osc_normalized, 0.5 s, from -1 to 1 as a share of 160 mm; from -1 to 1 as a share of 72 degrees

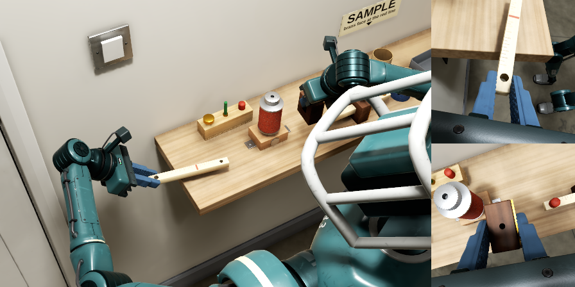R 475 -186 164, 51 -5 -86, -9 -100 1, 33. L 530 198 42, -13 -74 -66, -98 18 -1, 17. Base. Camera -217 445 1084, 56 -31 -76, -48 -88 1

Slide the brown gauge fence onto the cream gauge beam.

[-0.073, 0.645, -0.149, -0.006, -0.006, -0.037, 1.00, 0.002, 0.005, -0.002, 0.000, 0.000, 0.000, 1.00, 0.000, 0.000, 0.000]
